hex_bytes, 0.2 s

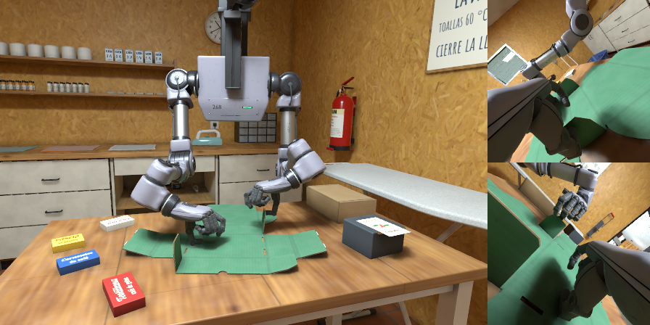R -87 366 789, 40 91 -13, 92 -39 5, 23, tips 15 20 108, 23 73 110, 5 43 74, -11 40 66, -27 38 60. L 49 319 900, -33 94 -12, 94 33 -4, 25, tips 16 -19 109, 23 -73 110, 5 -44 75, -11 -40 66, -27 -37 59. Base. Camera 380, 0 17 98, 100 -2 0

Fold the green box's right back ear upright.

7F78077FF7F67F2804BFB8008008008008008008008008008008008008008008008076D88658D27DF806C2E7F37F1804800800800800800800800800800800800800800800800
